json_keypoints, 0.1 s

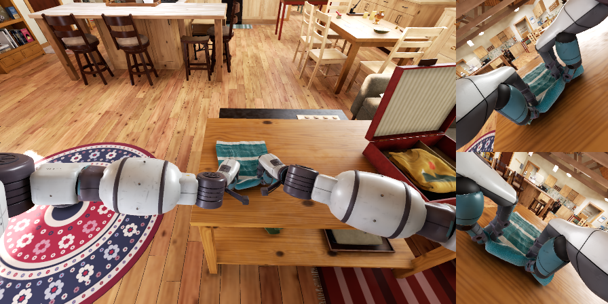R 683 -139 820, 25 9 -96, 94 21 26, 3, tips 21 39 154, 30 63 155, 4 62 154. L 658 -19 819, 26 -9 -96, -93 23 -27, 2, tips 23 -42 154, 30 -65 155, 6 -63 153. Base. Head 0 45. Camera 196 0 1448, 71 0 -71, 0 -100 0
{"right": {"points": [653.1, -150.3, 936.0, 672.2, -141.8, 817.3, 693.7, -136.9, 823.3], "thumb": [20.8, 38.9, 153.6], "index": [29.7, 62.8, 155.0], "middle": [4.1, 61.6, 153.8]}, "left": {"points": [627.6, -7.8, 934.4, 647.9, -16.5, 815.9, 668.6, -21.6, 821.9], "thumb": [22.6, -41.6, 153.8], "index": [30.2, -65.2, 154.9], "middle": [6.4, -63.0, 153.4]}, "base": [0.0, 0.0, 0.000], "head": [-0.002, 0.785]}

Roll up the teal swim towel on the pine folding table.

{"right": {"points": [662.9, -150.1, 942.4, 665.7, -141.3, 822.3, 685.1, -137.1, 824.8], "thumb": [25.9, 78.2, 138.5], "index": [28.2, 37.3, 143.1], "middle": [6.7, 50.5, 148.3]}, "left": {"points": [646.2, -7.9, 940.8, 649.6, -16.7, 820.8, 668.9, -21.3, 823.4], "thumb": [25.9, -79.3, 138.1], "index": [28.4, -40.8, 143.1], "middle": [6.8, -52.9, 148.1]}, "base": [0.0, -0.1, 0.000]}
